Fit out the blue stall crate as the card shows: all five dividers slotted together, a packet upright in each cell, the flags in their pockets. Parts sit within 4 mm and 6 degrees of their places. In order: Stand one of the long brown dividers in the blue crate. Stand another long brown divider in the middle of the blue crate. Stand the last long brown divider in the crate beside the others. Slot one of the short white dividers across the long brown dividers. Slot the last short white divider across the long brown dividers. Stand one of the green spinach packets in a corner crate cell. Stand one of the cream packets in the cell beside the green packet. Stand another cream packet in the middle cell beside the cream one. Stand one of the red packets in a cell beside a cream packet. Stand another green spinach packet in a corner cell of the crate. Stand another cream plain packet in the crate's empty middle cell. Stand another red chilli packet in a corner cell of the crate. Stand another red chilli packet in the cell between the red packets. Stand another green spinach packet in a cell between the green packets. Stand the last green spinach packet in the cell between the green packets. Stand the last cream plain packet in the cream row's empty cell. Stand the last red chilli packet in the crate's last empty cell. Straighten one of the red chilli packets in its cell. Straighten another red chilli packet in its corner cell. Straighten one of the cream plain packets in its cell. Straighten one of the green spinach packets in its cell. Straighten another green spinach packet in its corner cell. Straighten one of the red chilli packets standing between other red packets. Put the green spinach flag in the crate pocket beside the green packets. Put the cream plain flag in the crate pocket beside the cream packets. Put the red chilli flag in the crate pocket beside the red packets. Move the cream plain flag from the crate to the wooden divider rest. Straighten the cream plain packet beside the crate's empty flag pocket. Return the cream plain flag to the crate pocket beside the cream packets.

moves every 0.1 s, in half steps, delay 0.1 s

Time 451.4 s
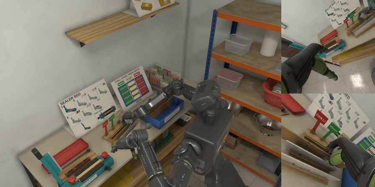C538 R456824575491599505416489553013t515533624i524561626m506561625r490540566l479539560e547754595 L466758458500600501582501443096t515512623i521394624m504394625r487393622l472396602e517732378

hold
hold
Rt500503500i500494499m500495500
hold
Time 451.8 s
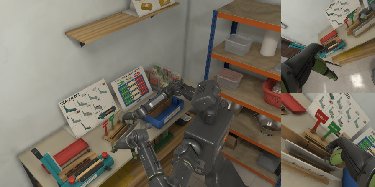C538 R457825575491599506416489553013t515533624i524561626m506561625r490540566l479539560e547755595 L466758458500600501582501443096t515512623i521394624m504394625r487393622l472396602e517732377

Rt500503500i500495500m500495500
Rt500503500i500496500m500495500
Rt500503500i500496500m500495500
Rt500503500i500496500m500495500
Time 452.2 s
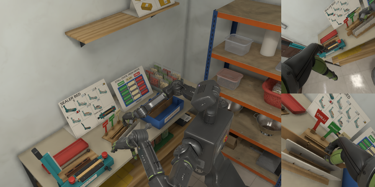C538 R457825575491599506416489553002t515537624i524554625m506554625r490540566l479539560e547755595 L466758458500600501582501443096t515512623i521394624m504394625r487393622l472396602e517732378

Rt500505498i499498499m500498498
Rt502520492i497491496m500492495r500500498l501501498
Rt504533483i496485492m499485490r500500497l501500497
Rt505535480i496482491m498483489l501500497
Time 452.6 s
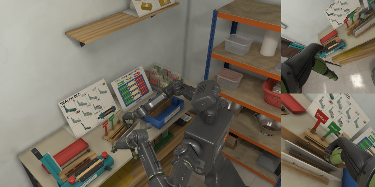C538 R457825575491599506416489553000t515539623i523552625m506552625r490540565l479539559e547755595 L466758458500600501582501443096t515512623i521394624m504394625r487393622l472396602e517732378

Rt505535481m498482490r500500497l501500497
Rt505534481r500500497
Ri496482491l500500498
Rm498482489r500500497l500500498
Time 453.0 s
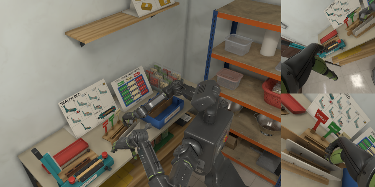C538 R457825575490599506416489553000t515540623i523552625m506552625r490540561l479539555e547755595 L466758458500600501582501443096t515512623i521394624m504394625r487393622l472396602e517732378

hold
Rr500498499l500500498
hold
hold
